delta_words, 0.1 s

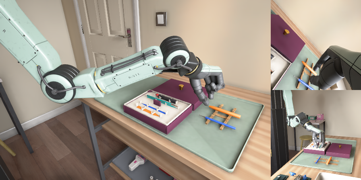R 247 315 530, 32 95 -6, 72 -20 66, 8, tips 19 37 149, 21 75 150, 8 53 89, -13 49 79. Camera 422, -3 45 89, 100 7 0

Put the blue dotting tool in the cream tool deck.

R right 37 down 5 near 32 tipnear 5 cw 1 tipleft 1t500500500i500500500m500500500r500500500
